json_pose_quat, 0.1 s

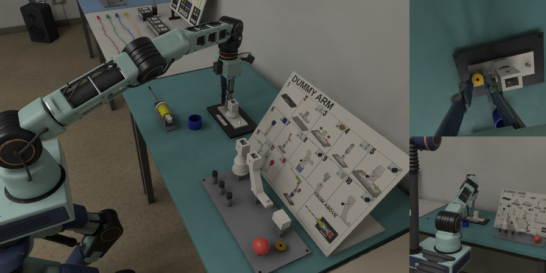R 693 186 50, 0 0 -100, 3 -100 0, 23. Base. Camera 203 -707 716, 32 70 -64, 91 -41 0
{"arm": {"position": [0.693, 0.186, 0.050], "rotation": [0.001, 1.000, 0.016, -0.001], "gripper": 0.023}, "base": [0.000, 0.000, 0.000]}

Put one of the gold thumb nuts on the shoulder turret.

{"arm": {"position": [0.693, 0.186, 0.047], "gripper": 0.014}}
